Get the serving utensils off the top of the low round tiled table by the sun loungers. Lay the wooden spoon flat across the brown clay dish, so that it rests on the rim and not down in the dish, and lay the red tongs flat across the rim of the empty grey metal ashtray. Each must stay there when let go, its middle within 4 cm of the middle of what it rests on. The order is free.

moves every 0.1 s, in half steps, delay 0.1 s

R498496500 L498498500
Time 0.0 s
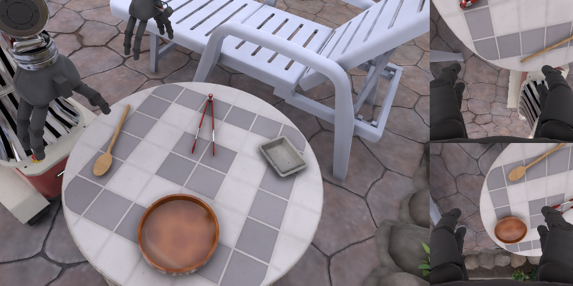C551 R436607344500600501559500581126t518426647i518574647m482574647r482426647e368558300 L459626446500600500441500419126t518574647i518426647m482426647r482574647e453588525

hold
hold
L500496500
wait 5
L500498502
Rt500504500i500496500m500496500r500504500 L504500501500506500500t500496500i500504500m500504500r500496500
Rt500507500i500493500m500493500r500507500 L512504498500512500500t500493500i500507500m500507500r500493500e505486503
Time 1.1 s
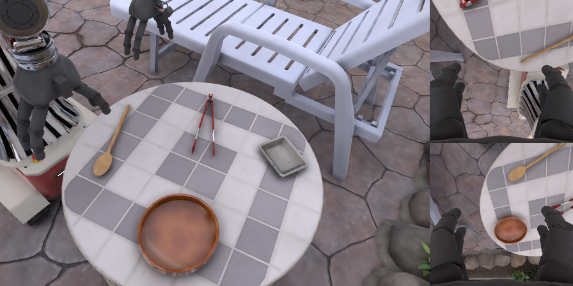C551 R436607344500600501559500581126t518426647i518574647m482574647r482426647e368558300 L459626446500600500441500419126t518574647i518426647m482426647r482574647e453588525

R500498502t500510500i500490500m500490500r500510500 L520508495500520500500t500490500i500510500m500510500r500490500e510478503
Rt500510500i500490500m500490500r500510500 L525510495500526498500t500490500i500510500m500510500r500490500
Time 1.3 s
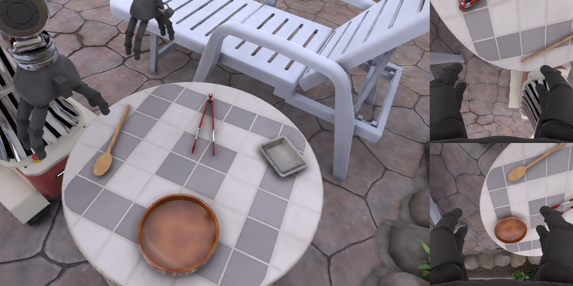C551 R436607344500600500559500581124t518430647i518570647m482570647r482430647e368558300 L460627446500600500438500422124t518570647i518430647m482430647r482570647e453587525

Rt500509500i500490500m500490500r500510500 L527512494500532498500t500491500i500511500m500511500r500489500
Rt500507500i500489500m500489500r500511500 L525512495500534500500t500493500i500511500m500511500r500489500
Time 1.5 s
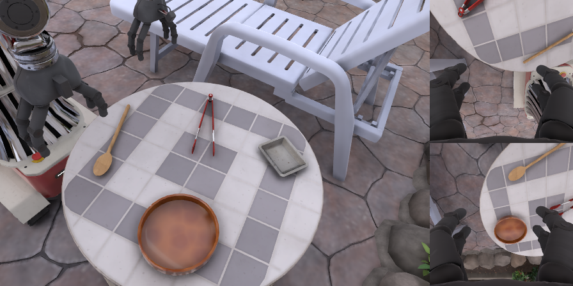C551 R437608344500600501559500581111t518437647i518563647m482563647r482437647e368558300 L463628446500600500431500427111t518564647i518437647m482437647r482564647e454585525

R498496500t500505500i500489500m500489500r500511500 L524510495498536500500t500495500i500511500m500511500r500489500
Rt500505500i500496500m500496500r500504500 L524510495498536500500t500495500i500504500m500504500r500496500
